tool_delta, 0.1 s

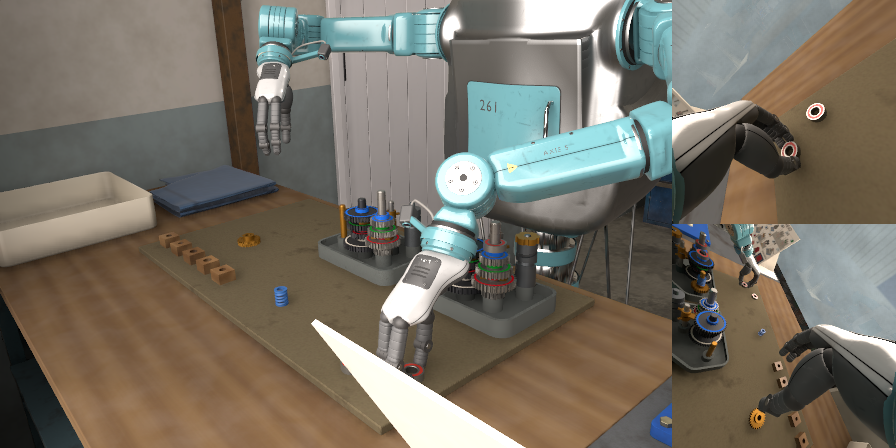R -115 213 1033, -1 100 0, -21 0 -98, 71, tips 15 3 124, 24 89 126, 6 90 126. L 64 401 596, 0 100 0, 63 0 77, 23, tips 15 -27 125, 23 -64 125, 6 -66 125. Base. Camera 1227, -2 34 94, 100 6 0

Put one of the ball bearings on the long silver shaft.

R500500500500500500501t500500500i500500500m500500500 L500500500500500500485t501492498i500504499m500504499 B500500500
